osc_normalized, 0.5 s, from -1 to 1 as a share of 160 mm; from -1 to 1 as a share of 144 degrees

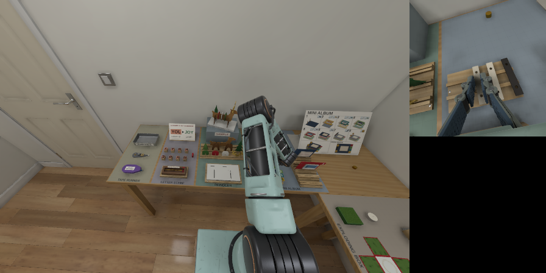R 588 -233 34, 65 0 -76, 0 -100 0, 15. Base. Camera 1 139 779, 71 3 -71, 5 -100 0

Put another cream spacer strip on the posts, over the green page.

[-0.019, -0.007, 0.133, 0.002, 0.000, -0.001, 0.86, 0.000, 0.000, 0.000]
